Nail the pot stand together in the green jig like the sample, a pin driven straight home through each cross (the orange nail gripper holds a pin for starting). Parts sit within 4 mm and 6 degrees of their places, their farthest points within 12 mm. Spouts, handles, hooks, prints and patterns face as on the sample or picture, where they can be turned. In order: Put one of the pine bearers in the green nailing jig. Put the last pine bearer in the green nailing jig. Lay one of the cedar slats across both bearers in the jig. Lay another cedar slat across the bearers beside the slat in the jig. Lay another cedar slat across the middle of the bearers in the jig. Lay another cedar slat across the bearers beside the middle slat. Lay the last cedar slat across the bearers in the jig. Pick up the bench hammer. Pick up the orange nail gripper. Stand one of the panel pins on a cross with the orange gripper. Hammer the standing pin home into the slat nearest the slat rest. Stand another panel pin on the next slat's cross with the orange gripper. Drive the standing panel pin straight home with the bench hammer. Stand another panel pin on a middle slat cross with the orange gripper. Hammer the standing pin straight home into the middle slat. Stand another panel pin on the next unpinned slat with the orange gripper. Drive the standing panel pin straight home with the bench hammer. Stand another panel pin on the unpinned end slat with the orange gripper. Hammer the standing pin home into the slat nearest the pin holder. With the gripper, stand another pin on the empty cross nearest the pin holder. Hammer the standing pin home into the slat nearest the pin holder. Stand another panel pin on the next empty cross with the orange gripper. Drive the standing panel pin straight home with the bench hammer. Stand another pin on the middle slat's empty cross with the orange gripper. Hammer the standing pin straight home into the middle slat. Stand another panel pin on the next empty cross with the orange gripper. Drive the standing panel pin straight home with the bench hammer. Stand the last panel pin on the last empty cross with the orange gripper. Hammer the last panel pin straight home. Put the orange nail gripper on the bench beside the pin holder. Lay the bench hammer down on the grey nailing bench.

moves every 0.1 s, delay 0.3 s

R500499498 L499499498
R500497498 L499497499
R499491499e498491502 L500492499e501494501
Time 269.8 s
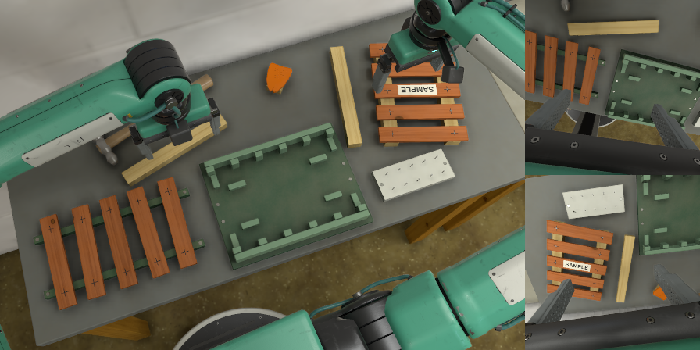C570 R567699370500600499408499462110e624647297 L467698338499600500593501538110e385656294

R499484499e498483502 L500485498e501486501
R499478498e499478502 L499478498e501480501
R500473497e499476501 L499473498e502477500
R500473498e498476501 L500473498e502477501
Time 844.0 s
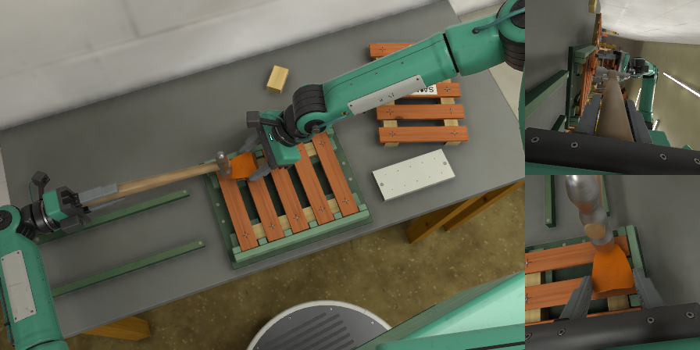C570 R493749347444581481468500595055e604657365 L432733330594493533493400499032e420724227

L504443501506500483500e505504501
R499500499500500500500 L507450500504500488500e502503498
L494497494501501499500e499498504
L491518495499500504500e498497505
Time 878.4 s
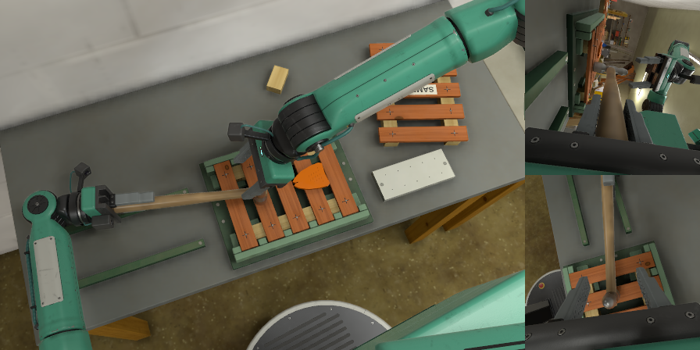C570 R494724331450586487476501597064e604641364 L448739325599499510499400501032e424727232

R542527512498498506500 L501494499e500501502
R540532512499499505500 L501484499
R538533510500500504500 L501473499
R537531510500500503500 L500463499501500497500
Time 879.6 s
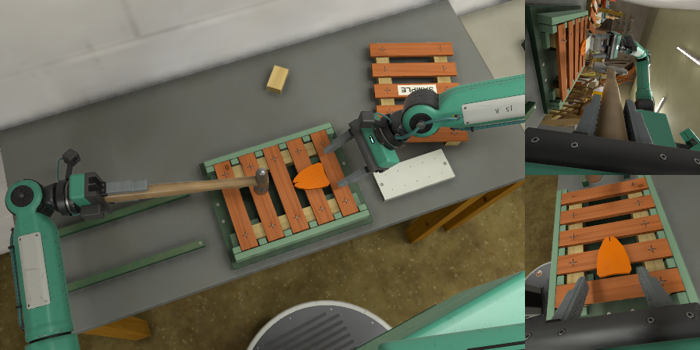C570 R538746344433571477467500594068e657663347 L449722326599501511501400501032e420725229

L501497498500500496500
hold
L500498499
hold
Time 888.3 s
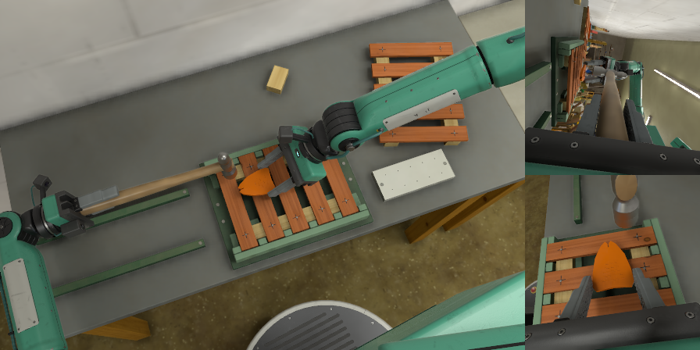C570 R503747337436573477467500594055e618660363 L433732326594492532492400498032e421727223

L503493501502500495500
L506476508503500490500
L511458515504500485500
L515449514506500483500
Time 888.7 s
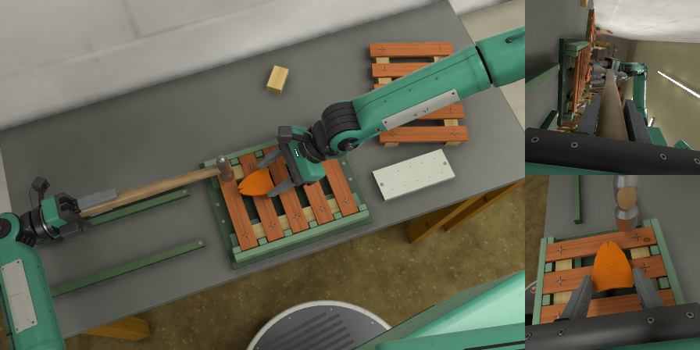C570 R503747337436573477467500594055e618660363 L432732326594492533493400498032e421726223

L513465507504500488500
L495545498496500512500
L479608491489501531500
L493528496497501507500e493494502
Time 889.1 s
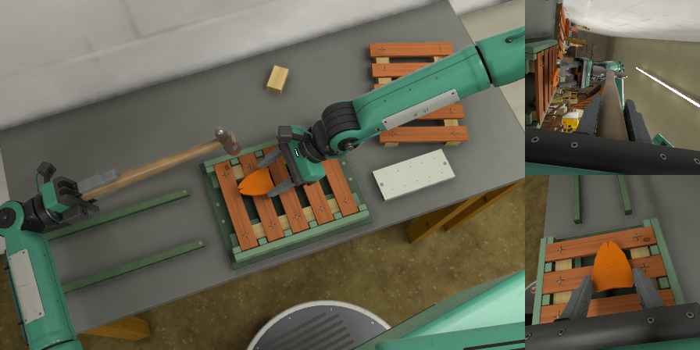C570 R503747337436573477467500594055e618660363 L437716331591474532475404492032e424728227

L515415505509500473500e508507499
L507475500502500495500e500500499
L487573491493501521500e493490507
L495524497497500506500e498498503
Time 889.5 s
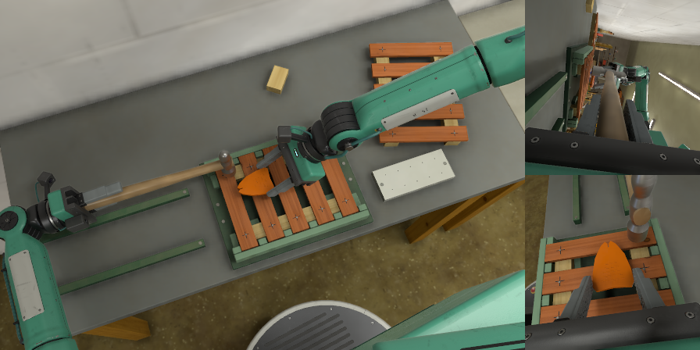C570 R502747337436573477467500594055e618660363 L435725331593482533483402495032e423728227

L514415505510500474500e513511501
L507472500503500493500e503502500
L486571490493501520500e493491507
L489542494495500512500e494494503
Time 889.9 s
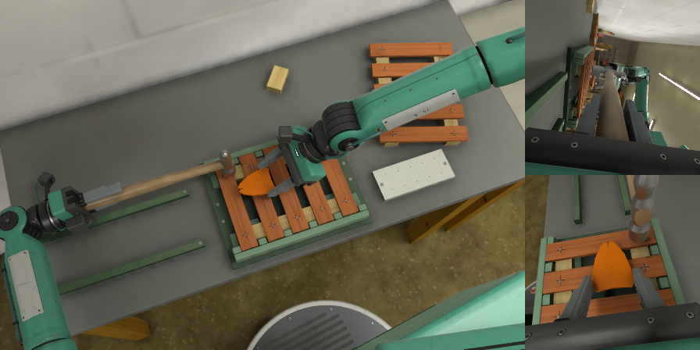C570 R502747337436573477467500594055e618660363 L434731331594489533489401498032e422726228

L504446501506500483500e506505501
L505452500504500487500e503503499
L494500494500501499500e499498505
L491518495499500505500e497496505
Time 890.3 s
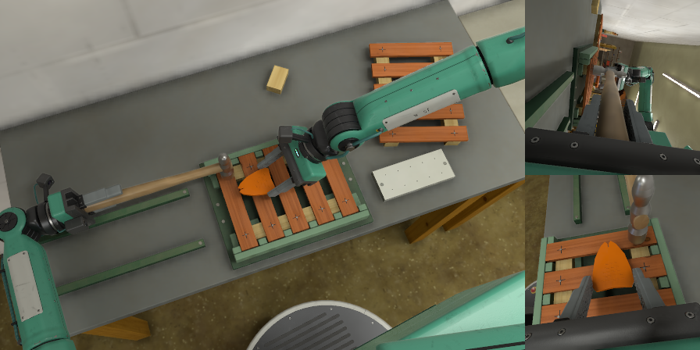C570 R503747337436573477467500594055e618660363 L433736330594494533494400499032e422726229

L496506498e501499504
Le504502505
hold
hold
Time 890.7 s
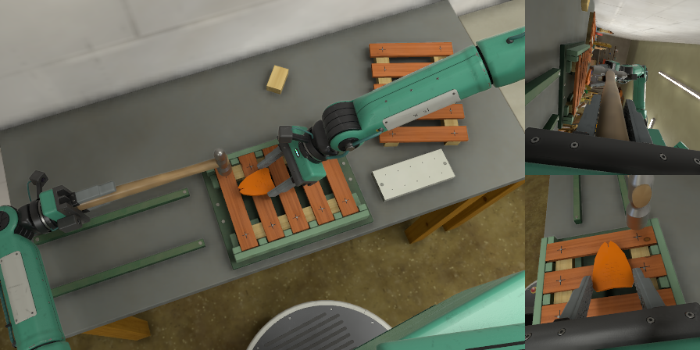C570 R503747337436573477467500594055e618660363 L431733329594493533494400498032e420725227

hold
L509478501503500491500
L517459503505500484500
L519449504506500482500
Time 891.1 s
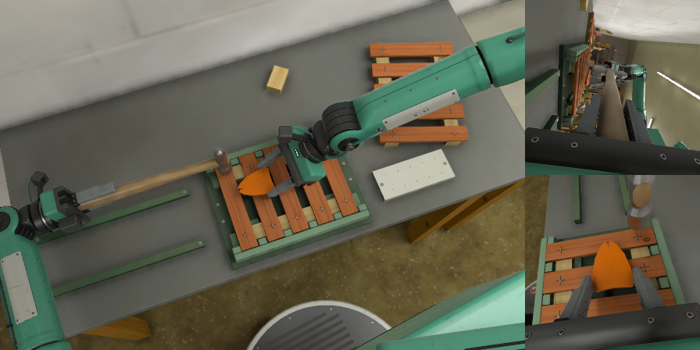C570 R503747337436573477467500594055e618660363 L431733329594492533492400498032e421725227

L514465502504501488500
L495546498496501513500
L479609492489500531500
L493528496497500507500e494495501
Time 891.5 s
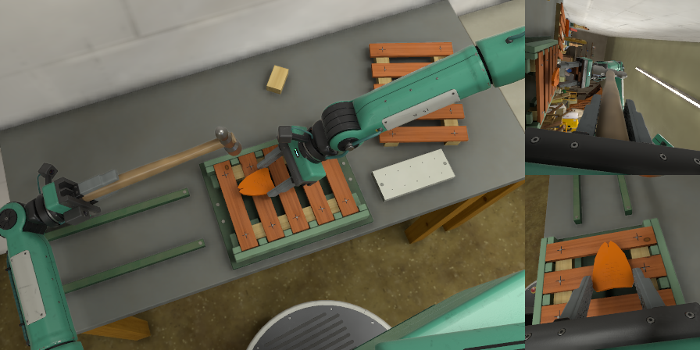C570 R503747337436573477467500594055e618660363 L437717331591474532475403492032e424729227

L515416504510500474500e509508499
L509469500503500493500e501501500
L486573491492501520500e493490508
L488541494495500512500e494494504
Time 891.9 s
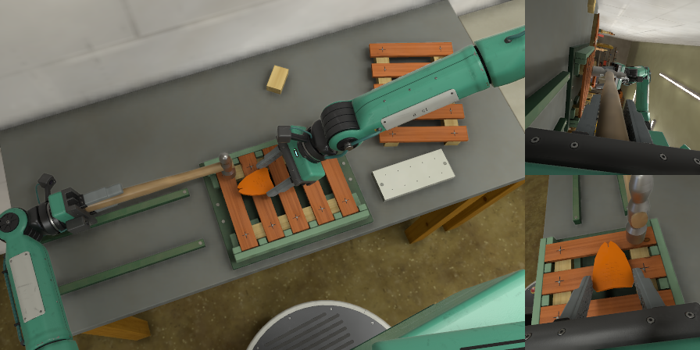C570 R502747337436573477467500594055e618660363 L434732330594489533489401497032e423727228

L503447501506500483500e506505501
L505453500505500487500e503503499
L494499494501501499500e499497504
L492519494498500505500e497497504
